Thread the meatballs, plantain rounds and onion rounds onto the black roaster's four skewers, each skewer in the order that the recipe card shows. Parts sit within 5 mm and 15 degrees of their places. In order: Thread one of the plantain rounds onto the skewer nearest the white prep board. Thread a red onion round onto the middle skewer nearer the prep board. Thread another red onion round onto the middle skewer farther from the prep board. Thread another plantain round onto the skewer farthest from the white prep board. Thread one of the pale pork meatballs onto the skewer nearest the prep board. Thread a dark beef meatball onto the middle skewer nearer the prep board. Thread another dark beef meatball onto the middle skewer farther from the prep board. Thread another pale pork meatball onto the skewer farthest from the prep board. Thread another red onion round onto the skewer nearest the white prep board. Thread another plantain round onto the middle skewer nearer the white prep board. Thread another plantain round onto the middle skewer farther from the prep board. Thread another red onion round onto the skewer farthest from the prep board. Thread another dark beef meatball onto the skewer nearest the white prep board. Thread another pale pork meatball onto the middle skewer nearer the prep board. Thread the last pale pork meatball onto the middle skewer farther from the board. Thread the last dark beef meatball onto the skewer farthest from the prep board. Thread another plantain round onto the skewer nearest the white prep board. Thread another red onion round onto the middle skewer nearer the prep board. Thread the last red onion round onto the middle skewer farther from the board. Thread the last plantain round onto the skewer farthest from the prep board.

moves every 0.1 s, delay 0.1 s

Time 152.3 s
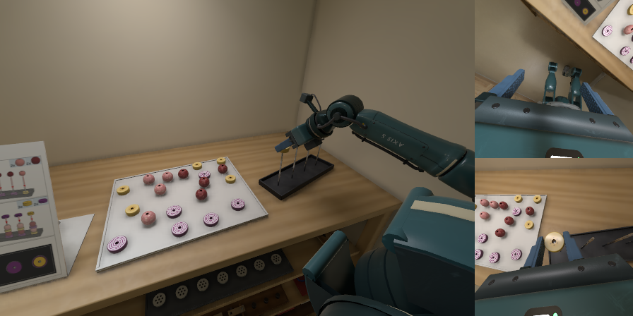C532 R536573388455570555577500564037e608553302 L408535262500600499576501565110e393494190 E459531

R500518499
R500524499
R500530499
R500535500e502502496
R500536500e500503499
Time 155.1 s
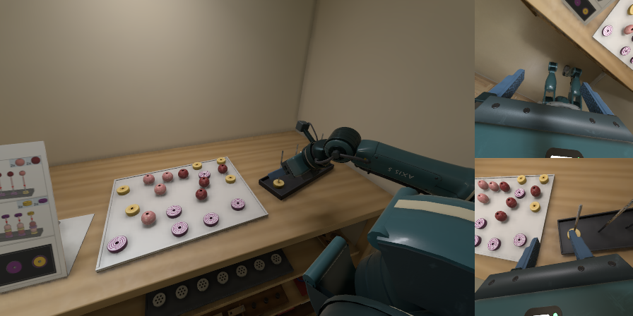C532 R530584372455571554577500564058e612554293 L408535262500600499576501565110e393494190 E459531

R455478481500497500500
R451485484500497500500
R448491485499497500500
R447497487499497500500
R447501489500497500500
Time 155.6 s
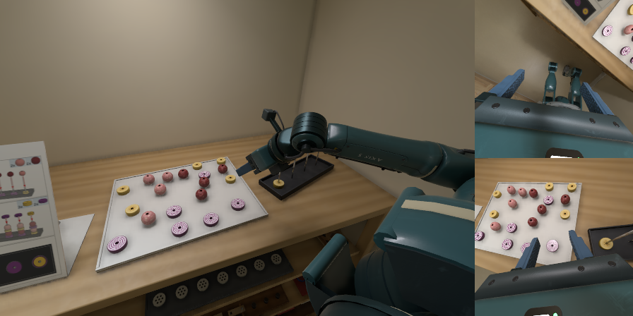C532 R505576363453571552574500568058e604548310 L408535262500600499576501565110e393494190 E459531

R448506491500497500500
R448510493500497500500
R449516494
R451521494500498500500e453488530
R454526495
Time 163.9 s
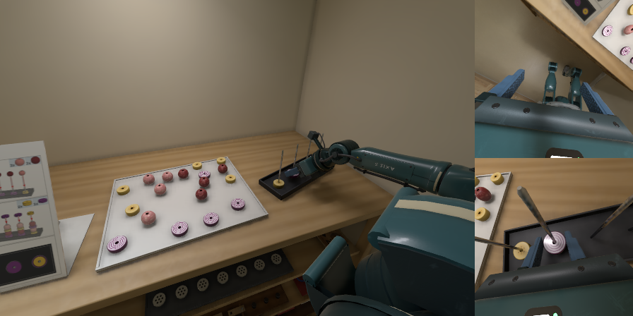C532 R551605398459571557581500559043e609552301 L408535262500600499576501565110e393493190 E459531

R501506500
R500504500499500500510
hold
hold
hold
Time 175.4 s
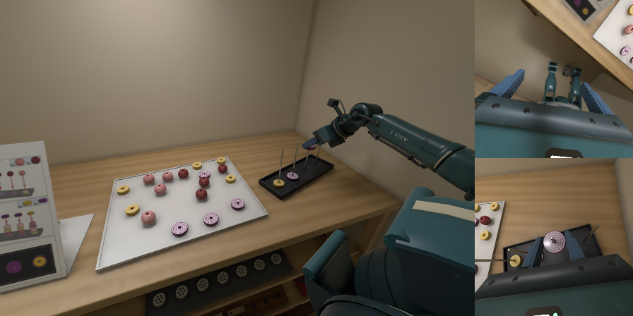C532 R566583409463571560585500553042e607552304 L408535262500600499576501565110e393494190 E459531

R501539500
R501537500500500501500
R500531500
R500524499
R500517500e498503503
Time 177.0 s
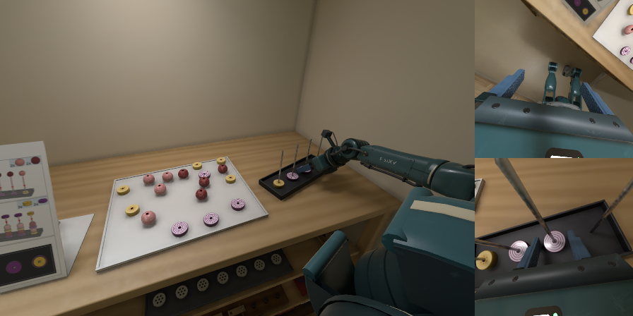C532 R567606408462570560585500553053e607553305 L408535262500600499576501565110e393494190 E459531

R499469476
R491463472e510504476
R484461471500499500500e508504479
R476462470500498500500e506501484
R472466469499497500500e504500489
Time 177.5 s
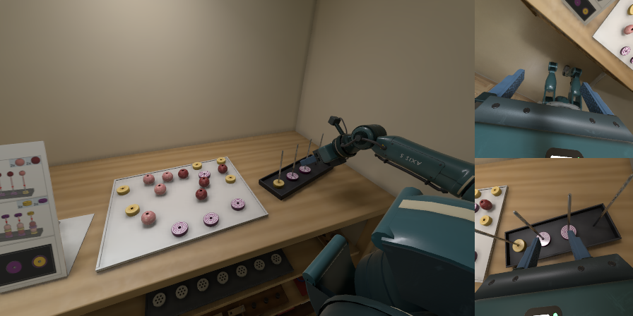C532 R563589395462570560585500553053e612555293 L408535262500600499576501565110e393494190 E459531

R466471468499496500500e502499494
R462476468500496500500e501500497
R458482469500495500500e500500501
R455487472500493501500
R451493479499492501500
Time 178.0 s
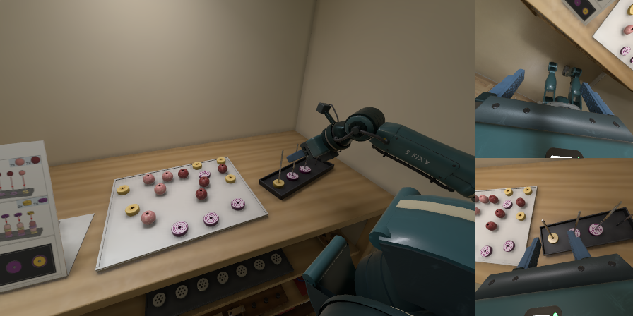C532 R544576379459571558581499559053e613555290 L408535262500600499576501565110e393494190 E459531

R448499487499492500500
R448506499500493500500
R451512510500493500500
R456518520500495500500
R458522525500496500500
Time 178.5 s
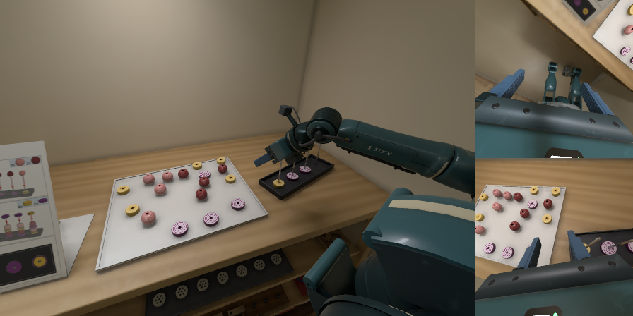C532 R518578378451571551572500569053e607549305 L408535262500600499576501565110e393494190 E459531

R462527525500497500500
R465529524
R468530524500499500500
R471527523
R478520518
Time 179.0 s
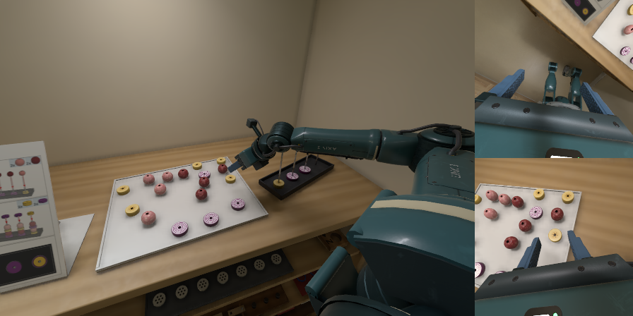C532 R499592391450571549570500572053e592543324 L408535262500600499576501565110e393494190 E459531

R486511513
R495504507
hold
hold
hold
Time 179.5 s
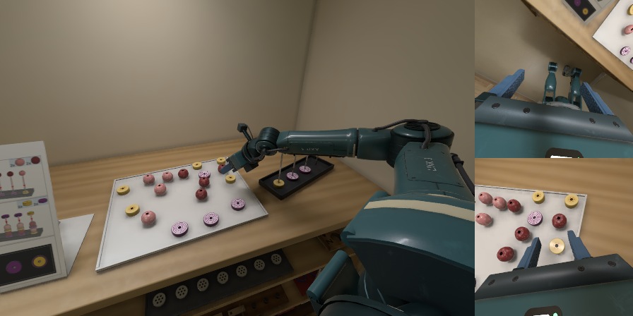C532 R494597395450571549570500572053e585543330 L408535262500600499576501565110e393494190 E459531

R500504500
R500510500e498498501 Le500500499
R500519499e497499502
R500523500
R500522499500500500500
R500514500
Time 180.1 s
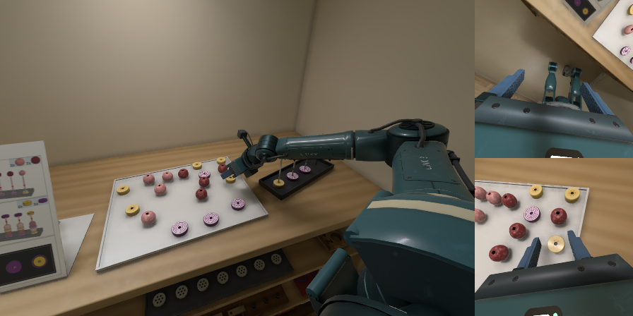C532 R494603395450571549570500572053e583543331 L408535262500600499576501565110e393494190 E459531

R500507500
R500503500
hold
hold
R500500500500500500492
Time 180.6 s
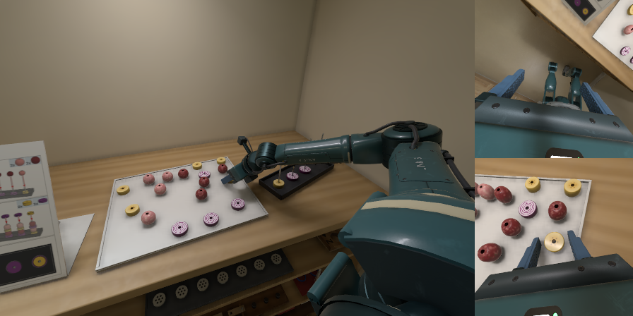C532 R494607395450571549570500572053e582544332 L408535262500600499576501565110e393494190 E459531

hold
R500501500500500500492
R500501500500500500492
hold
R500500500500500500492
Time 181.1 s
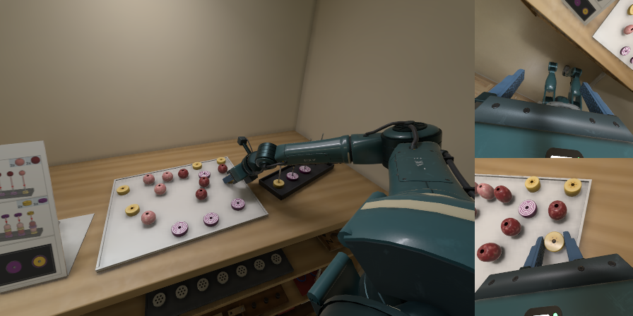C532 R494608395450571549570500572037e582544332 L408535262500600499576501565110e393494190 E459531

hold
R500500500500500500492
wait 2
R500492500
R502483501
R506469504
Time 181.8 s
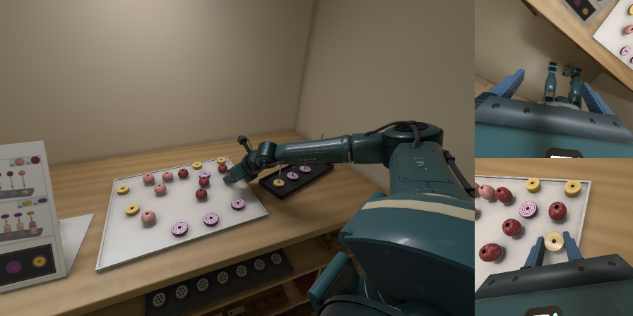C532 R494606395449571549570500572036e583544332 L408535262500600499576501565110e393494190 E459531

R512459507
R522454511500501500500
R531457512500503500500
R539463512500505500500
R545469511500506500500
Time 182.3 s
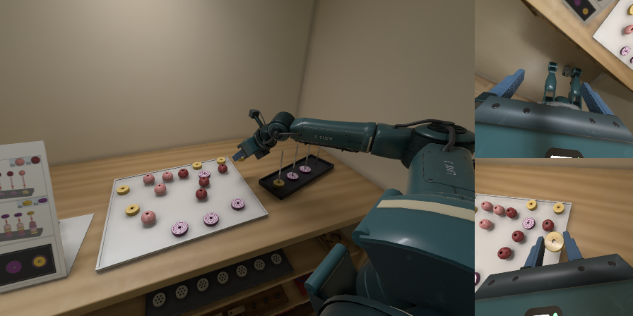C532 R504585399451571551572500570036e590542326 L408535262500600499576501565110e393494190 E459531

R550474510500507500500
R552479509500507500500
R554482509500508500500
R555484509500508500500e514510480
R556486508500508500500e513512482
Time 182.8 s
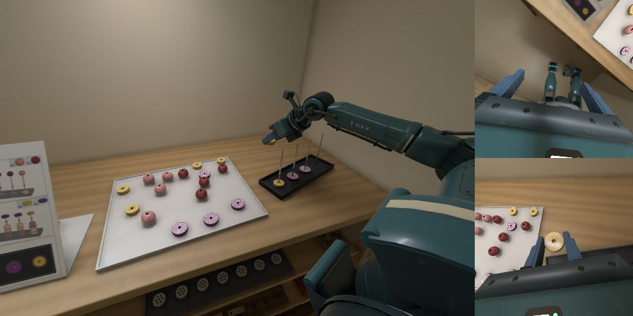C532 R531573404457571556580500560036e600545316 L408535262500600499576501565110e393494190 E459531

R555488507500508500500
R556491507500508499500
R557493507500507499500
R556497506500505500500
R557500507501504500500
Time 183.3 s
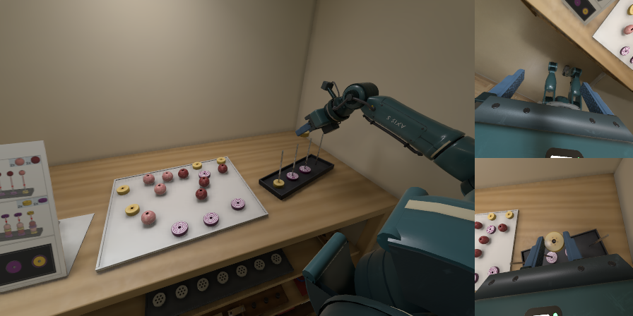C532 R560568407465571561587500550036e606549307 L408535262500600499576501565110e393493190 E459531

R555503508e503508493
R549504510500502499500
R536503510
R523502509
R510500505
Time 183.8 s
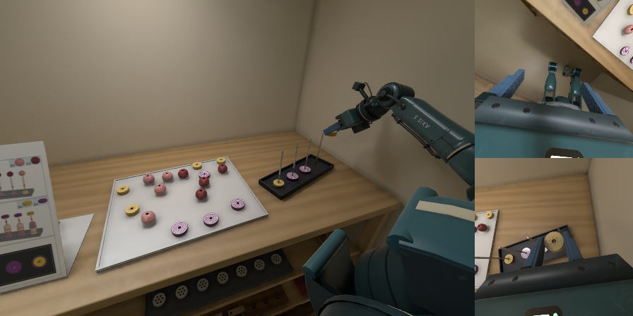C532 R584569411467571563588500547036e607552304 L408535262500600499576501565110e393494190 E459531

R503500502
hold
hold
R496501506
R493502513
R489503519
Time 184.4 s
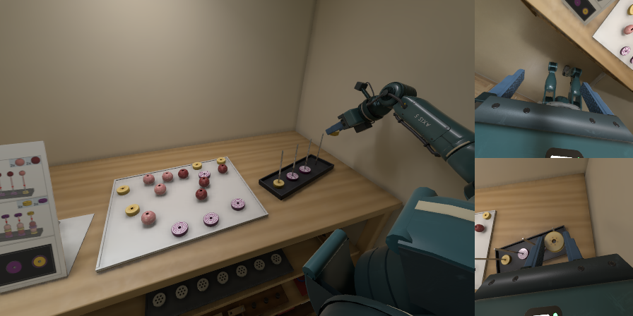C532 R585569412467571563589500547036e606551306 L408535262500600499576501565110e393494190 E459531

R489503519
R492503514
R497505507
R499507502
R500510500
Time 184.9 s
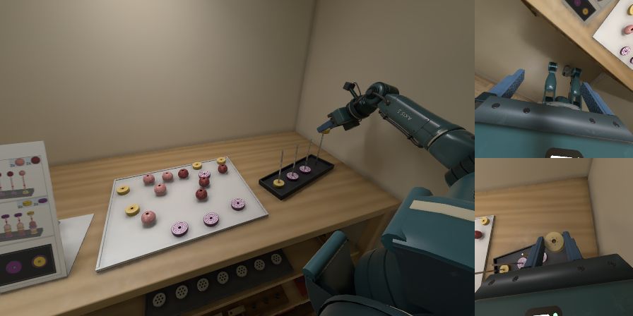C532 R581571420467571563588500547036e603547312 L408535262500600499576501565110e393494190 E459531

R500514500
R500519500
R500524500
R500530499
R500535499e501505497
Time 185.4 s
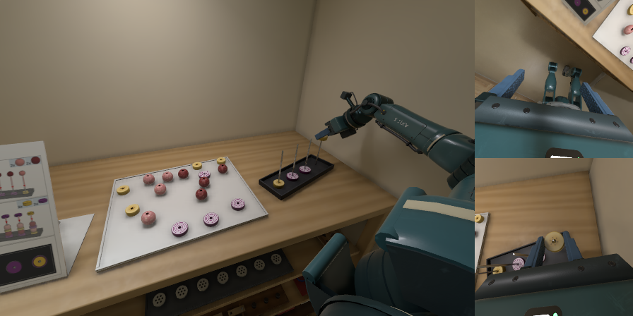C532 R581579420467571563588500547036e603548311 L408535262500600499576501565110e393494190 E459531

R500538499e500505500
R501538500e498504503
R501537500
R500531500
R500525499
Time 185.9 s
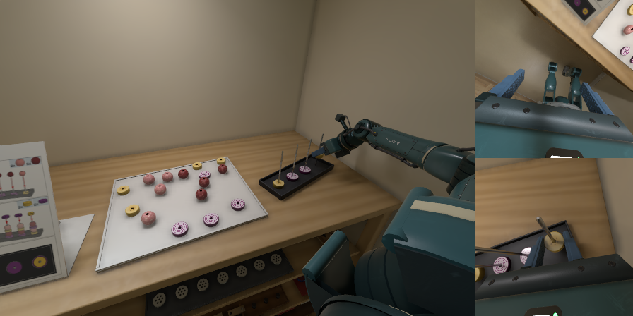C532 R581599420467570563588500547036e603550312 L408535262500600499576501565110e393494190 E459531

R500517499
R501512500
R500507500
R500503500500500500511
R500501500
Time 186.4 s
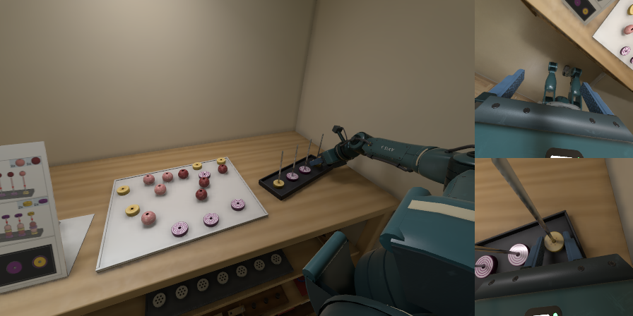C532 R581608420467570563589500547036e602549313 L408535262500600499576501565110e393494190 E459531

hold
hold
hold
hold
R501495495
R501489489
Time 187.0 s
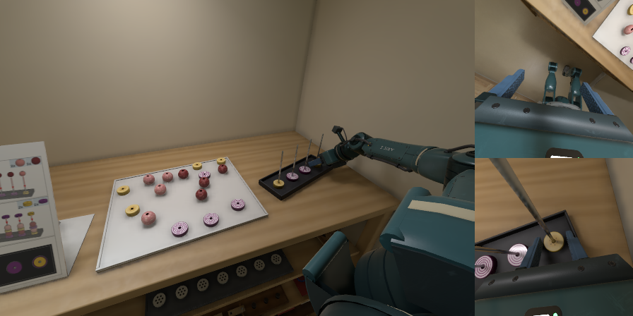C532 R581608420467571563588500547047e602549313 L408535262500600499576501565110e393494190 E459531

R499480478499500501500e516502477
R493473469499500501505
R486469463500500500500
R477468461501499500500
R470472461
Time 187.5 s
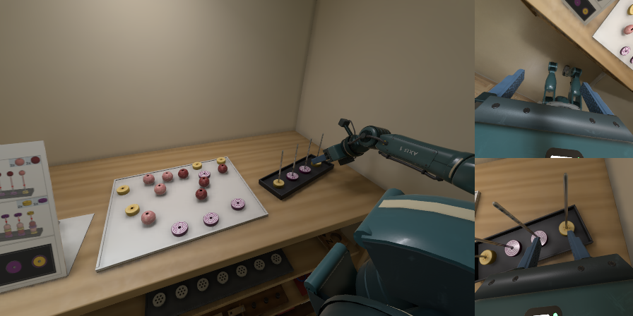C532 R578595406467571563589500546052e609549300 L408535262500600499576501565110e393494190 E459531

R465476462500498501500e509499476
R460480465499497501500e506499483
R456484468499496501500e503499491
R452488470499496501500e501499497
R451490472500496501500
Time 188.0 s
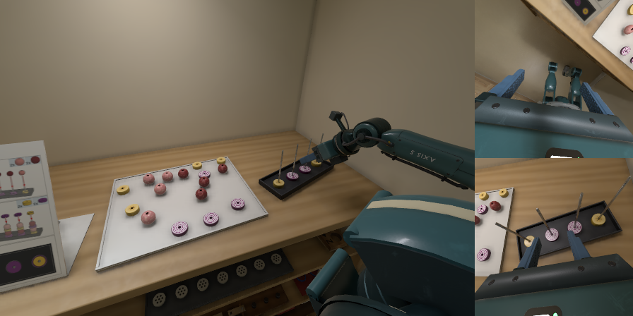C532 R558584388465571561587500550052e614548289 L408535262500600499576501565110e393493190 E459531

R449493474500495500500
R448496475499495500500
R448497476499495500500
R449497476500495500500e492500522
R449498477500495500500e489500527
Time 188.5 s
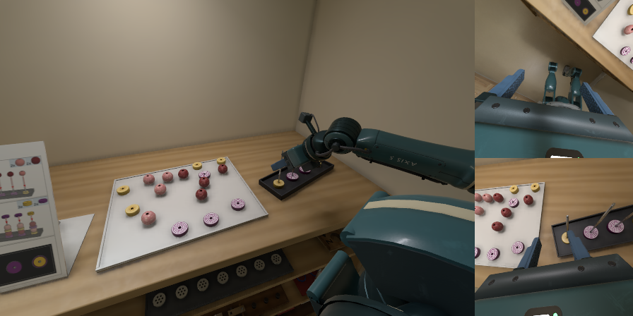C532 R532581375460571558583500556052e612546295 L408535262500600499576501565110e393494190 E459531

R449499478500495501500e484499531
R448501479500494500500
R448501479500494500500
R447502480499495500500
R447503481500495500500
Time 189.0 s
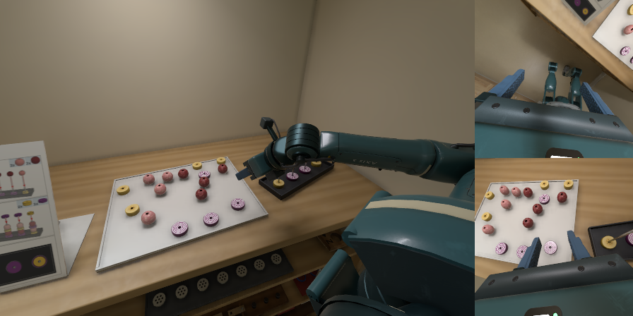C532 R505581365455571555577500564052e603545312 L408535262500600499576501565110e393493190 E459531

R447505482500495500500
R447507484500496500500
R447509485500496500500
R447510486500496500500e448497531
R449511487500497500500e447498527
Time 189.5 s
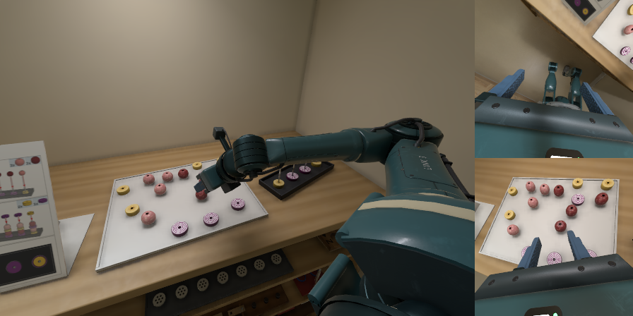C532 R477585356451571551572500569052e581543333 L408535262500600499576501565110e393493190 E459531

R448512487500498500500e443500523
R449516487500498500500e443504518
R449516488e444506512
R451516489e446507508
R455515490
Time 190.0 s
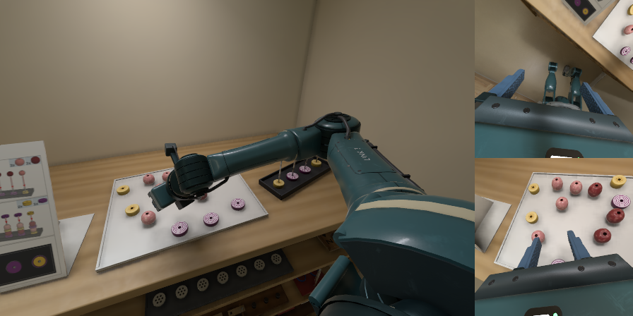C532 R449592350449571549570500572052e552544344 L408535262500600499576501565110e393493190 E459531

R466512493
R479507496
R491503498
hold
hold
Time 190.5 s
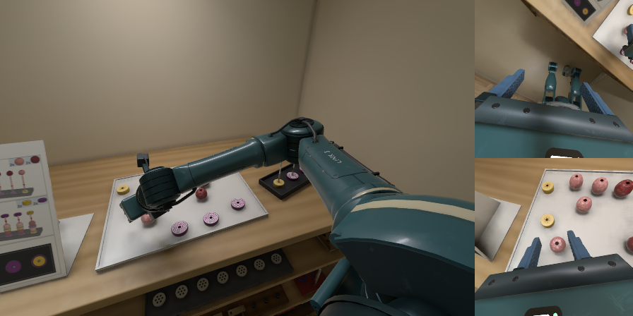C532 R437596347449571549570500572052e535547345 L408535262500600499576501565110e393493190 E459531

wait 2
R500504502
R501509502
R501518502
R500523501
R500521501
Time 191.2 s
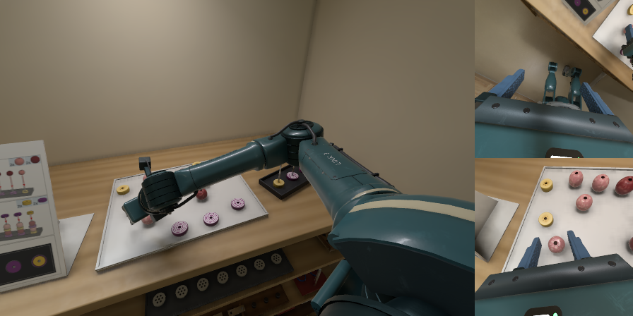C532 R437600348449571549570500572052e535549345 L408535262500600499576501565110e393493190 E459531

R500514500
R500507500
hold
R500501500
R500500500500500500495
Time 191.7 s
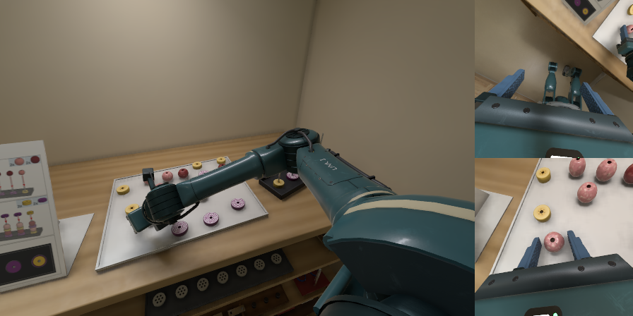C532 R437606348449571549570500572052e535552344 L408535262500600499576501565110e393493190 E459531

R500500500e498496500
R500500500500500500495
hold
R501501500500500500495
hold
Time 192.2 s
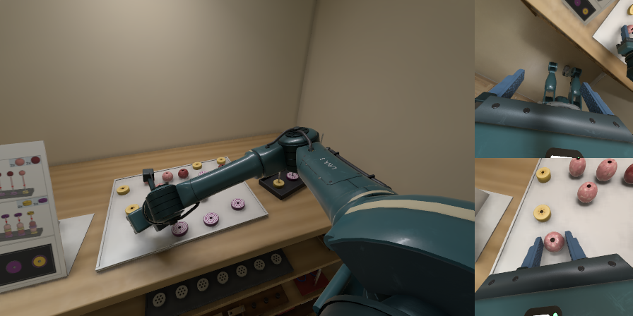C532 R437607348449571549570500572044e534552344 L408535262500600499576501565110e393494190 E459531

R500500500500500500495
hold
hold
R500500500500500500495
hold
R500500500500500500505
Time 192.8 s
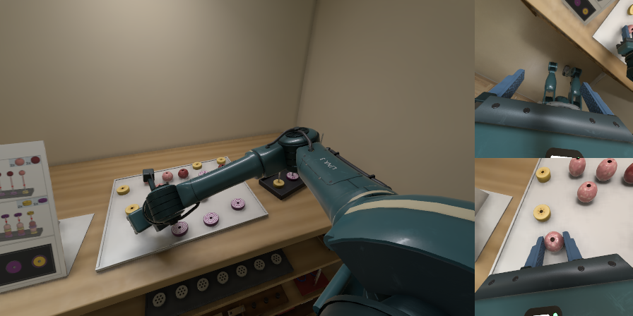C532 R437607348449571549570500572035e534552344 L408535262500600499576501565110e393494190 E459531

hold
R500499500
R501493500
R504485501
R515476505
R527471508
R539473511
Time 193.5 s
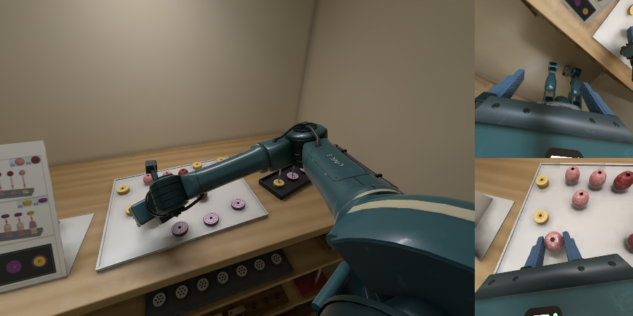C532 R441600349449571549570500572035e538549345 L408535262500600499576501565110e393494190 E459531

R546478513500501500500
R549482515e554489491
R550483515500502500500e555490486
R550483515e554493481
R550484515500502500500
